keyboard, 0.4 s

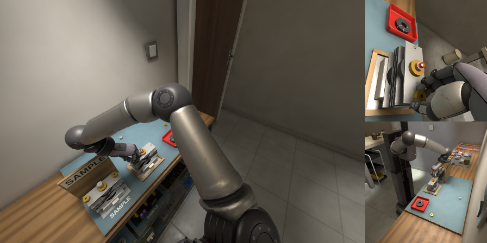R -203 463 289, 0 100 0, 96 1 27, 12, tips 13 28 104, 20 52 105, 5 52 105, -8 35 48. Base. Camera 584, 0 67 74, 100 0 0

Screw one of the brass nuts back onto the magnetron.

> w1 e47 x12 ring -1 1 -1
